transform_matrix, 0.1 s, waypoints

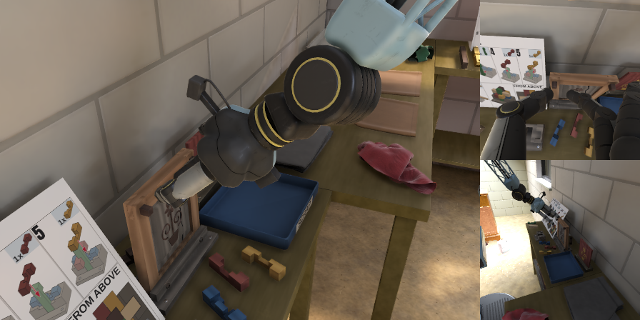R 658 134 264, 76 -11 -64, -14 -99 0, 24, tips 0 -25 176, 30 122 160, 0 22 178, -30 122 160. Camera 437 589 603, 22 -82 -52, -97 -25 -1
matrix: 0.634 -0.141 0.760 0.658 -0.091 -0.990 -0.107 0.134 0.768 -0.001 -0.641 0.264; gripper: 0.024; thumb: 0.000 -0.025 0.176; index: 0.030 0.122 0.160; middle: 0.000 0.022 0.178; ring: -0.030 0.122 0.160

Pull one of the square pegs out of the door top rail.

matrix: 0.639 -0.138 0.757 0.676 -0.088 -0.990 -0.107 0.144 0.764 0.002 -0.645 0.244; index: 0.030 0.125 0.156; middle: 0.000 0.023 0.178; ring: -0.030 0.125 0.156
